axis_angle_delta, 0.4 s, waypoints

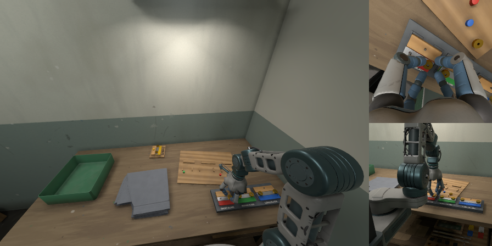R 376 -153 73, 0 0 -100, -24 -97 0, 34, tips 0 -26 157, 27 0 158, 0 27 157, -27 0 158. Base. Camera 28 152 769, 85 -10 -52, -12 -99 0

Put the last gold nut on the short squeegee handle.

position: 2.6 -2.0 0.7; rotation: 0.00 0.00 1.00 36.8; gripper: 3.4; thumb: 0.0 0.0 0.0; index: 0.0 0.0 0.0; middle: 0.0 -0.1 0.1; ring: 0.0 0.0 0.0
base: 0.0 0.0 0.0
